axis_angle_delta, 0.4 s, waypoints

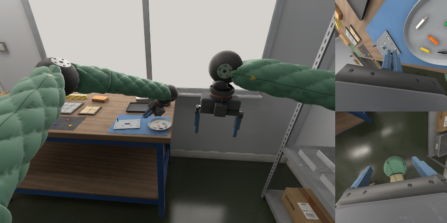R 639 -50 230, 0 0 -100, 0 -100 0, 110. L 966 302 68, 4 68 -73, -59 -57 -57, 4. Camera 155 17 551, 86 17 -47, 19 -98 0

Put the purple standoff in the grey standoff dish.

right position: 0.0 0.0 0.0; rotation: -0.90 0.41 -0.15 0.1
left position: 0.9 -4.5 -1.2; rotation: 0.18 0.64 -0.74 49.3; gripper: 0.0
